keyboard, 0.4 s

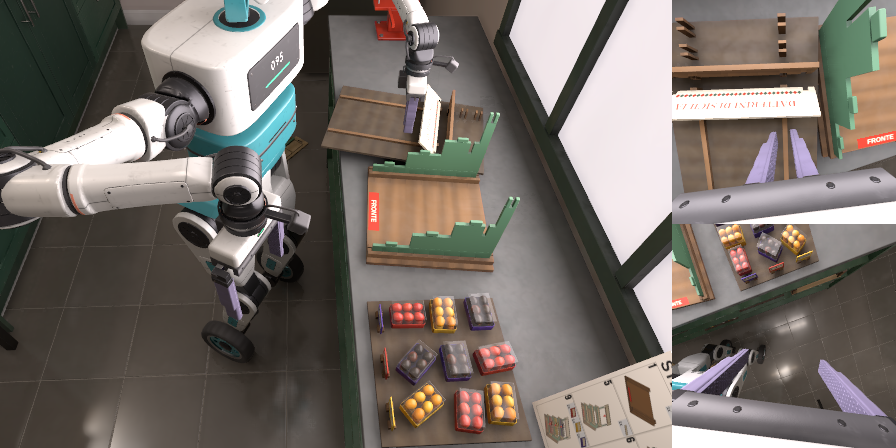R -110 722 435, 0 100 0, -43 0 -90, 128. L 236 900 1055, 0 100 -9, -9 -8 -99, 24. Base. Camera 1816, 3 79 61, 100 -4 0

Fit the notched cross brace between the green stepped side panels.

L> d1 f8 e6
